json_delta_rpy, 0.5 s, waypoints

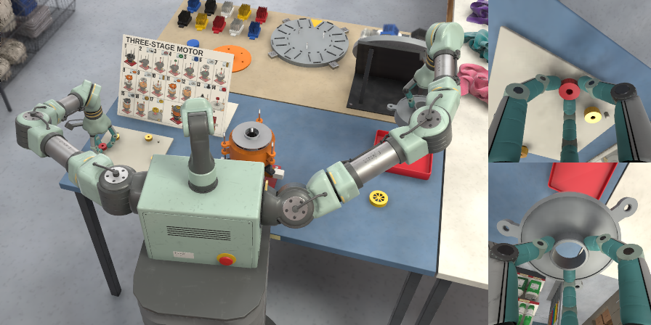R 460 -569 1146, 0 0 -100, -32 -95 0, 43, tips 0 -30 145, 25 14 145, -26 15 145. L 511 461 824, 0 0 -100, 63 77 0, 27, tips 0 21 147, 19 -11 146, -18 -11 147. Base. Camera -789 -188 2211, 67 8 -74, 11 -99 0

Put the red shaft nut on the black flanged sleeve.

{"right": {"position": {"x": -0.1, "y": -0.3, "z": 0.2}, "rotation": {"roll": 0.2, "pitch": 0.2, "yaw": -0.1}, "grip": 0.20, "thumb": {"thumb_x": -1.0, "thumb_y": 36.1, "thumb_z": -20.1}, "index": {"index_x": -37.7, "index_y": -22.5, "index_z": -28.0}, "middle": {"middle_x": 44.0, "middle_y": -29.0, "middle_z": -39.0}}, "left": {"position": {"x": -5.5, "y": -39.4, "z": 48.8}, "rotation": {"roll": 0.0, "pitch": -0.1, "yaw": 0.1}, "grip": 0.05, "thumb": {"thumb_x": 0.0, "thumb_y": -14.4, "thumb_z": -7.2}, "index": {"index_x": -17.3, "index_y": 9.9, "index_z": -9.7}, "middle": {"middle_x": 18.5, "middle_y": 11.0, "middle_z": -10.5}}, "base": {"forward": -0.2, "left": 0.4, "turn_left": 0.0}}
